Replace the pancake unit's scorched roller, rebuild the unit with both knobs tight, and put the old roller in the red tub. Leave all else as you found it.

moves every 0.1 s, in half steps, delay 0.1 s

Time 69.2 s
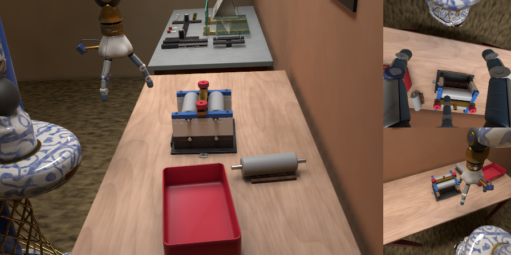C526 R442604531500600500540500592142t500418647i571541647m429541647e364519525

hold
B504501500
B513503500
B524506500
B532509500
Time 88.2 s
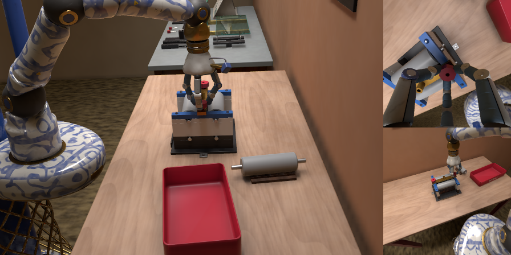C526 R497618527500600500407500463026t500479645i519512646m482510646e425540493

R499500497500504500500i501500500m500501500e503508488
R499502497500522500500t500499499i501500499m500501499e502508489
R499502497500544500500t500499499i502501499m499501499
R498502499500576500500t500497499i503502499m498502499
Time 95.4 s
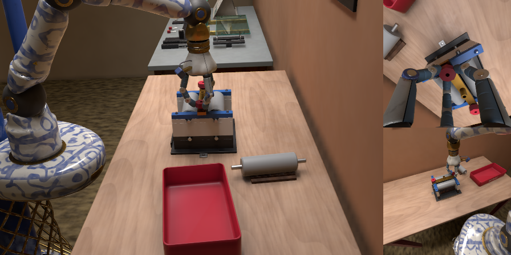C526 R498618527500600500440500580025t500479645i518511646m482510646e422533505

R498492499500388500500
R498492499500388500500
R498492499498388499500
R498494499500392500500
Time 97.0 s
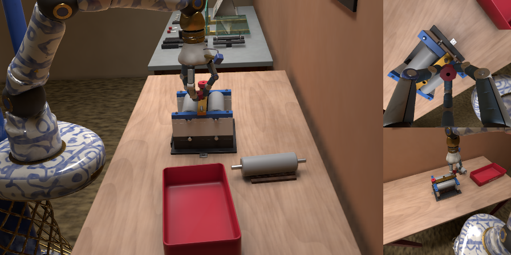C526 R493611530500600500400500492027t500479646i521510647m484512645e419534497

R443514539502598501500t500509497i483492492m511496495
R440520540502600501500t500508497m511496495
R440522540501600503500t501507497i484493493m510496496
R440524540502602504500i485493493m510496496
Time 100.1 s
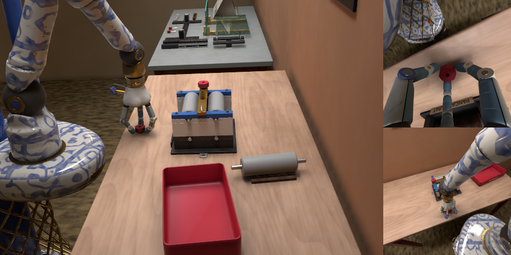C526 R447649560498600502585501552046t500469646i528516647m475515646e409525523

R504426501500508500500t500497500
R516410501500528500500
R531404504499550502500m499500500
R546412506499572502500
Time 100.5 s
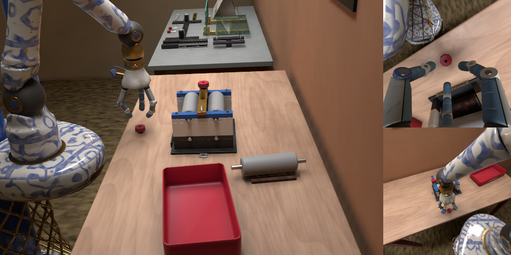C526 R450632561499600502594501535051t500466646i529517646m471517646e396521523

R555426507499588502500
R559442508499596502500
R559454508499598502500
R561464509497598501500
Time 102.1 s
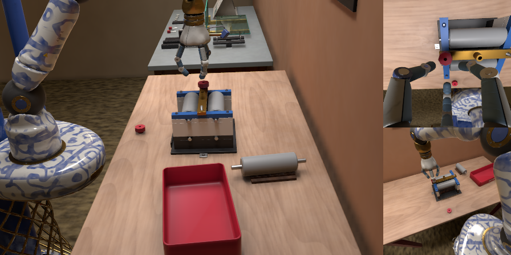C526 R498610567499600500432500426052t500466646i529517646m471517646e425535533

R516518501501526498500
R506514502500510500500
R500508500
R500504500
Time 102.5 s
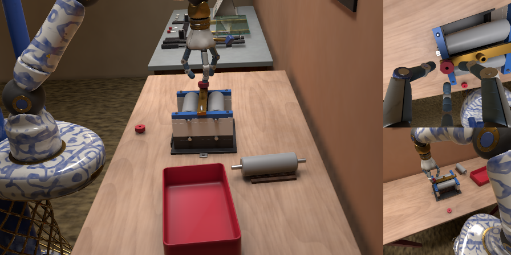C526 R500613568499600500424499435052t500466646i529517646m471517646e427536534

hold
hold
hold
R500510500501506498500t500502500i498499500m502499500
R500520500501510498500t500504500i496498500m503498500
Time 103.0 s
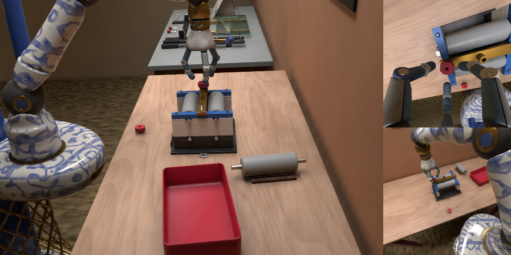C526 R500613568500600500424500435052t500466646i529517646m471517646e427536534

R500526500t500504500m503498500
R500526500t500504500i496498500m503498500
R500516500t500504500i496498500m503498500
Rt500504500i496498500m503498500
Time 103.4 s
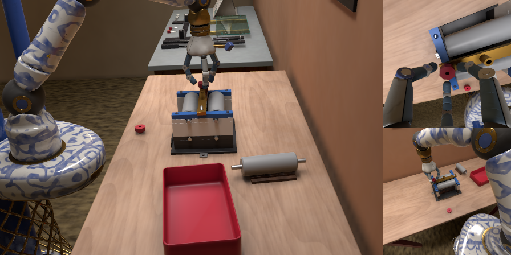C526 R500618568500600500421500438042t500471646i525515646m474515646e428537534

Rt500504500i496498500m503498500
Rt500504500i496498500m503498500
Rt500504500i496498500m503498500
Rt500504500i496497500m503498500
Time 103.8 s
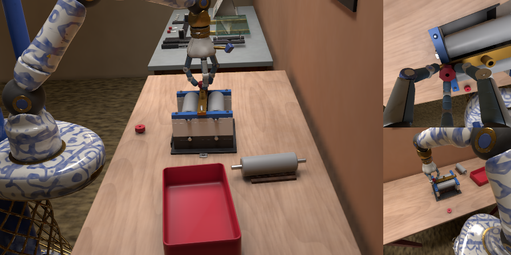C526 R500619568500600500421500438033t500476646i521512647m478512646e428537534

R500500500500496500500t500499500i501500500m503498500
R498500499500492500500m504498501
R498500499500486500500t500507497i491494496m507497497
R500500500500478500500t500519492i478487488m519490489
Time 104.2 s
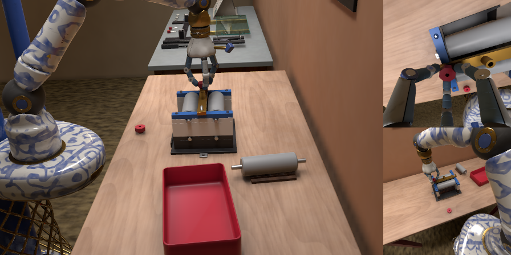C526 R500618568500600500424500435031t500475647i521512647m480511647e428537534

R500500500499466502500t500524489i473484483m524487484
R500498500498452499500t500525487i470482480m528485481
R500498500498428499500m527485482
R498498499500406500500e510506478
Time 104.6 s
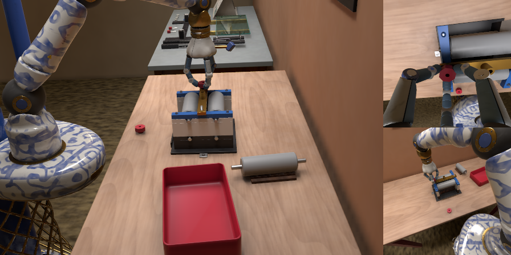C526 R500619568501600500446500416026t500479646i518512646m481510646e429537532

R501498498499392502500t500525487i470480479m529485480
R499498497500390500500t500527485i467477475m533484476
R500498500500390500500t500530481i465475470m537483471
R500498500500390500500t500532480i464474468m539482469
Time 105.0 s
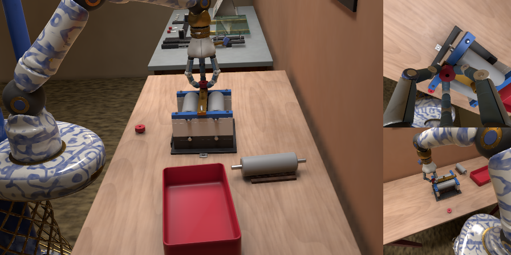C526 R500619568501600500520500402026t500479646i517512646m481508645e431539528

R500498500499392502500
R501498498499390502500t500531481m539483469
R501498498500390500500e514508476
R500498500500392500500
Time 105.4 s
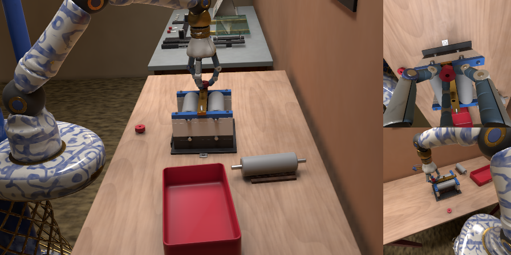C526 R500619568500600500584500445025t500479645i517512646m481508645e433540524

R500498500500390500500
R500498500500390500500
R500498500500390500500i465473468m539484469
R502498501498390499500e517516478
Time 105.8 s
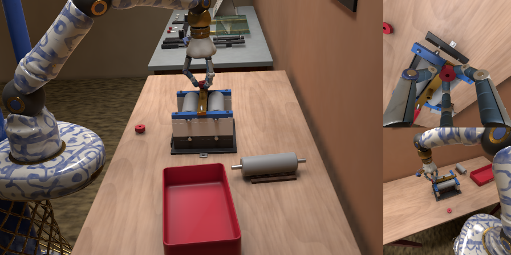C526 R500619568500600501598500521025t500479645i517512646m481508645e435542520

R502498501498390499500
R500498500499390502500
R500498500499390502500
R500498500500390500500
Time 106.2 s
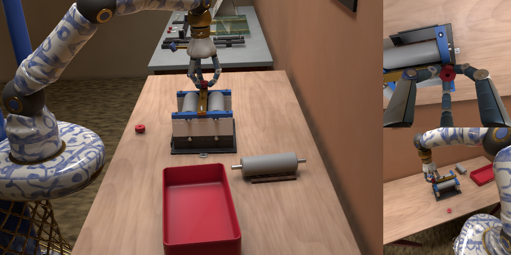C526 R500619567499600500553500585025t500479645i518512646m482509645e439545515

R499498502500390500500e516520479
R499498502498390499500
R499498502498390499500
R499498502500390500500
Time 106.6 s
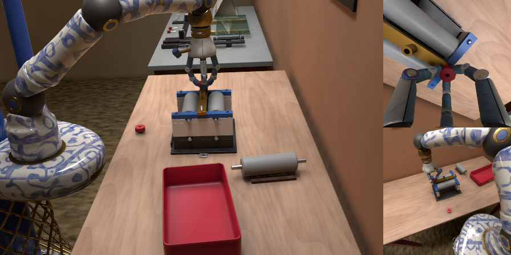C526 R500618568500600500486500599025t500479645i518512646m482509645e441549512

R498498499500390500500e515522481
R498498499500390500500i465473468m539485470
R498498499500390500500
R498498499500390500500e514524485
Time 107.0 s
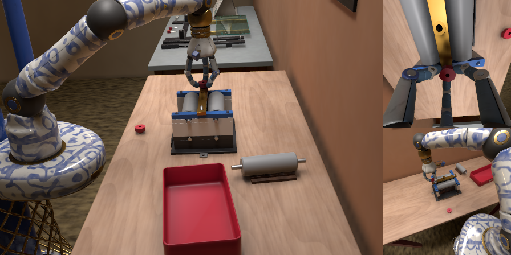C526 R500618568500600500419500559025t500479645i518511646m482509645e444553509

R498498499500390500500
R498498499500392500500
R498498499500392500500e513522487
R499498497500396500500
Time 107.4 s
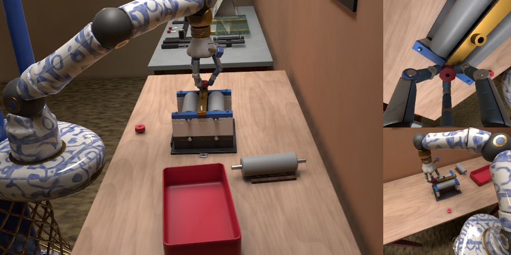C526 R500618568500600500404500474025t500479645i519511646m482509645e448559506

R499498497500414500500
R499498497500440500500
R499498497500468500500
hold
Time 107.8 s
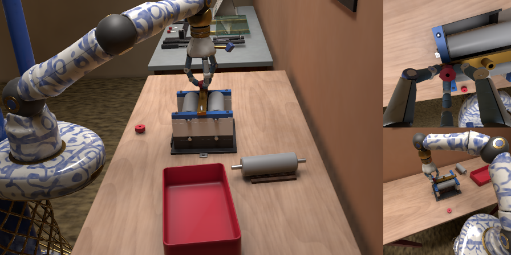C526 R500618568500600500432500427025t500479645i519511646m482510645e449561505

hold
R501498498500498500500t500524487i470478478m530486480e502508497
R501498498500496500500t500509497i489491495m512495495
R499500497t500499500i500500501m500501500
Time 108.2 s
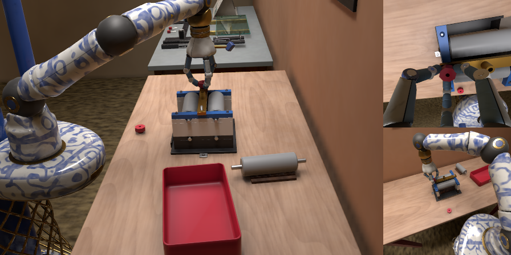C526 R500618568500600500435500424026t500479645i519511646m482509645e449562504

R499500497500504500500t500499500i501500500m500501500
R499502497500522500500t500499499i501500499m500501499
R501502498500544500500t500499499i502501499m499501499
R500500500500576500500t500497500i505503500m497503500
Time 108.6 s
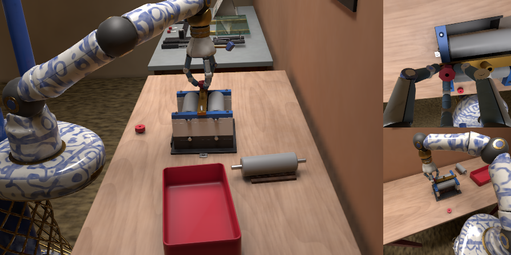C526 R500618568500600500428500431031t500475646i520512646m480510646e449561504

R500500500500600500500t500495500m495504500e490482508
R500500500500610500500t500496501m495504501
R500500500500614500500m497502501
R500498500501614498500m499501501
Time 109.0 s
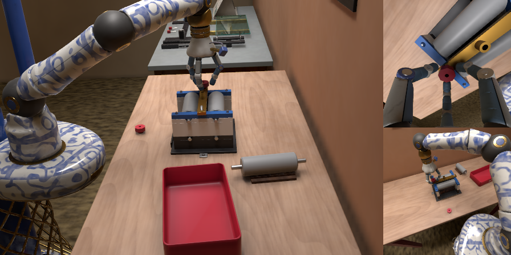C526 R500618568500600499400500494042t500471646i525514646m475514646e446557507

R500498500501614498500e486478510
R500498500502614501500
R500498500502614501500
R498498499500614500500
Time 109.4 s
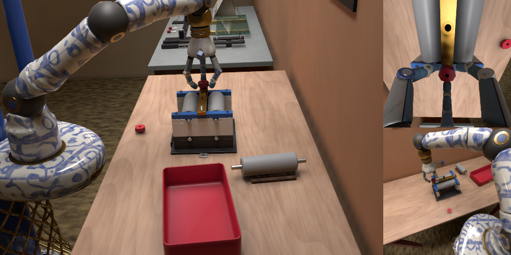C526 R500618568499600500429500570043t500470647i525515646m474515647e443552510

R498500499500612500500e486480515
R500500500500612500500
R500500500501614498500
R499498502501614498500
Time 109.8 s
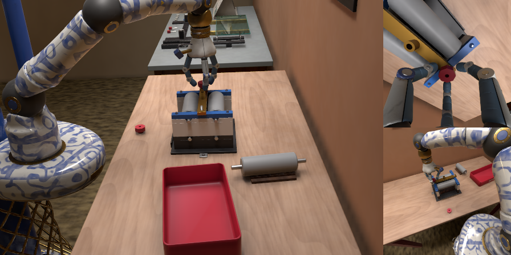C526 R500618567499600500503500600043t500470647i525515646m474515647e440547513

R500498500500614500500e486484517
R500498500500612500500
R500500500500614500500
R500498500503612499500
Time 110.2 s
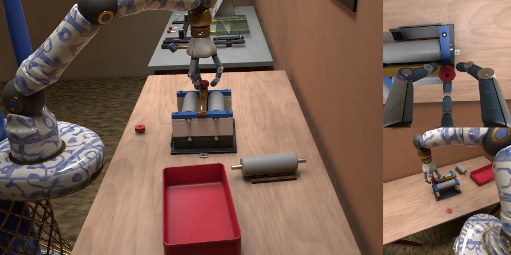C526 R500618568500600500576500565043t500470647i525515646m474515647e437543518

R500498500503614499500
R498498499500614500500e489490517
R500500500500614500500
R501500498500614500500
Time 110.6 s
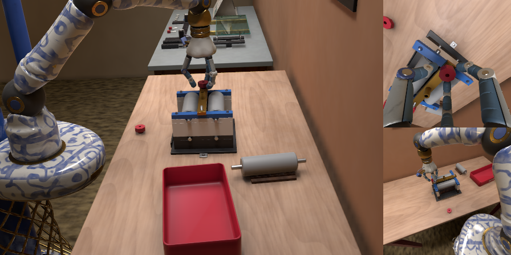C526 R500618568500600500599500489043t500470647i525515646m474515647e434541522

R500498500500612500500
R499500502500612500500
R499500502501614498500
R498500499501614498500
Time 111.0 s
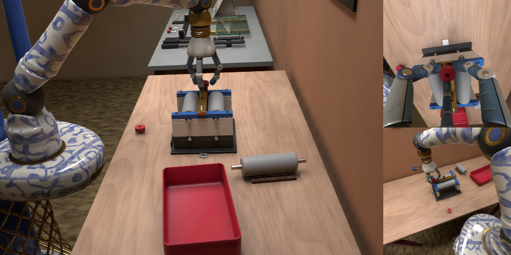C526 R500618568500600500559500420043t500470647i525515646m474515647e432539527

R498498499501614498500
R500498500500614500500e493496514
R500500500500614500500
R500500500500614500500
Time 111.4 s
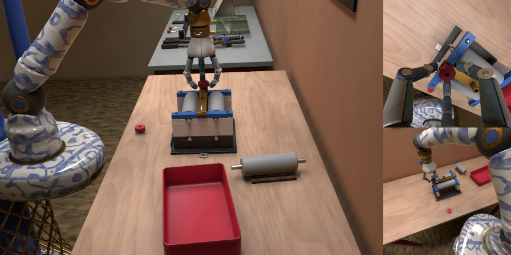C526 R500618568500600500481500402043t500470647i525515646m474515647e430538530

R499500502500608500500
R500498500501588498500
R501498498501562498500
R500498500500534500500
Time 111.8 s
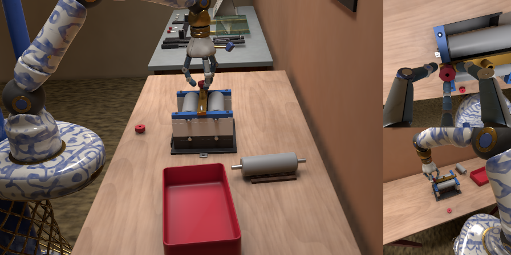C526 R500618568500600500422500438043t500470647i525515646m474515647e428537534

R500500500
hold
hold
hold
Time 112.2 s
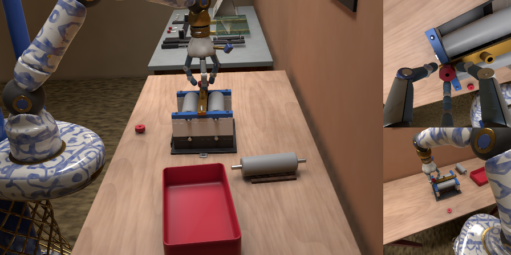C526 R500618568500600500416500445043t500470647i525515646m474515647e428537534

hold
R498500499500496500500t500505500i496498500m505497500
R498500499500494500500
R500500500500494500500t500505500i496498500m505497500
R500500500500494500500t500505500i496498500m505497500
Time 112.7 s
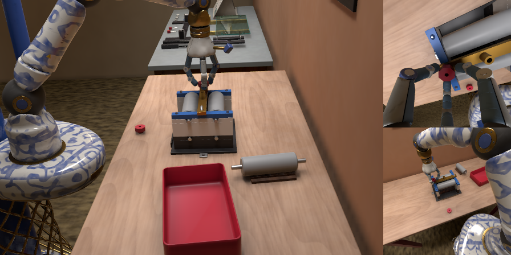C526 R500618567500600500418500443034t500475647i522513647m479512647e428537534

R500500500500490500500t500501500i496498500m505497500
R498498499500484500500t500499500i496497500m502499500
R498500499500470500500t500508497i492495497m509495496
R500500500500454500500t500522490i477486486m525486485
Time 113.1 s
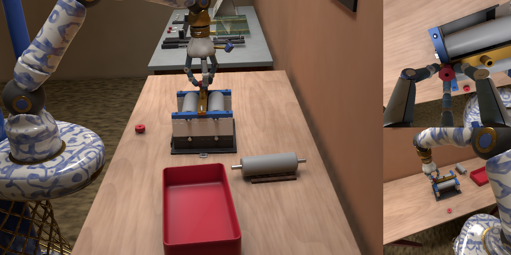C526 R500618567500600500426500433030t500475647i520511647m481510647e428537533

R500498500500426500500t500532482i466480473m535480472
R500498500500402500500t500526486i471484480m529483479
R498496499500392500500t500526486i470484479m530482478
R498496499500390500500t500529484i467482475m533480474
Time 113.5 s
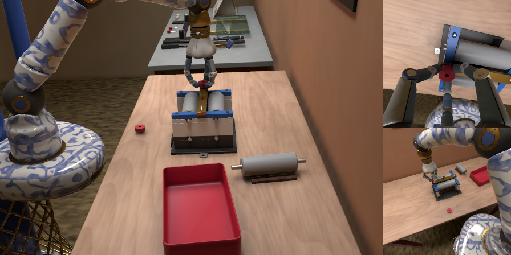C526 R500618568500600500481500402026t500478646i519510646m483511646e429538531

R498496499500388500500t500531481i463481471m536478469
R498496499500388500500t500533480i462480469m537477467
R498494499498388499500e513508477
R498494499498390499500t500532480m537476467
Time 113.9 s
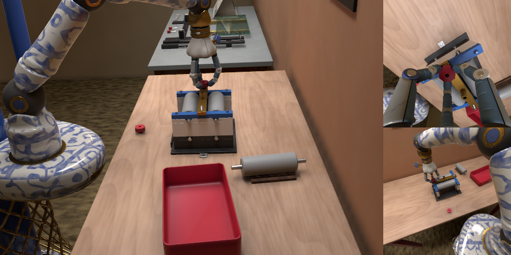C526 R500618568500600500550500413026t500479646i519510646m483511646e431538528

R498494499500388500500
R498494499499388502500
R498494499499388502500
R498494499500388500500
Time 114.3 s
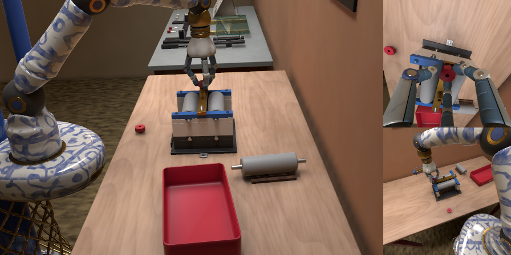C526 R500618568500600500599500486026t500479646i519510646m482511646e434541522

R498494499500388500500
R498494499500388500500e515514477
R498492499500388500500
R498492499500388500500
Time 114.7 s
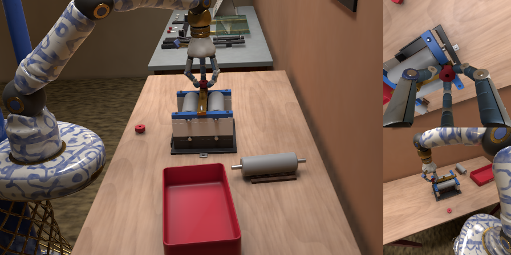C526 R500618568500600500584500554026t500479646i518510646m482511646e436542519

R498492499498388499500i462480468
R498492499498388499500e518516480
R498492499499388502500e519520479
R500492500499388502500e518520480
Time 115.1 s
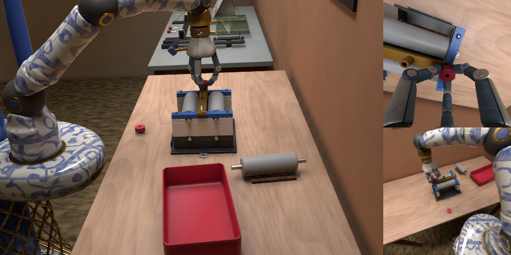C526 R500618568500600500509500600026t500479646i518510646m482511646e440547513

R498492499500388500500e514518483
R498492499500390500500e513518484
R498492499500390500500e513520484
R498492499500388500500e514520485
